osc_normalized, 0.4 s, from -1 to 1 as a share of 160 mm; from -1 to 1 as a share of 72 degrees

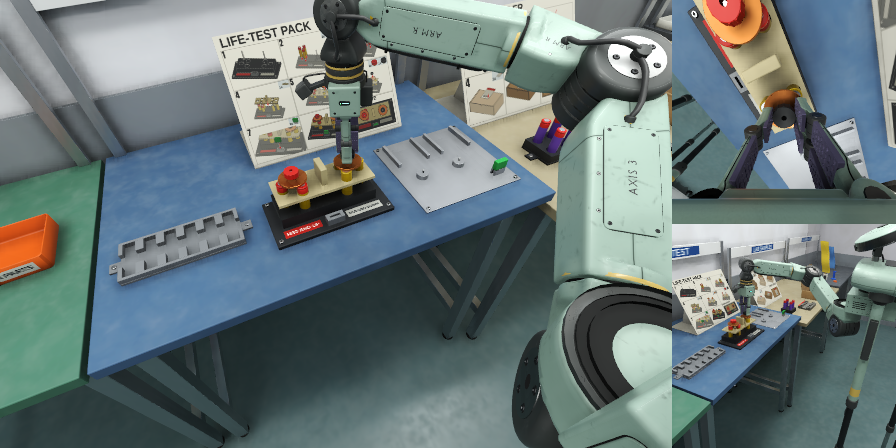R 748 14 122, 0 0 -100, 90 -43 0, 27. Base. Camera 236 232 517, 63 -22 -74, -39 -92 -5

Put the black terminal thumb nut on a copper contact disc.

[0.002, 0.001, -0.001, -0.004, 0.001, -0.646, 0.71, 0.000, 0.000, 0.000]
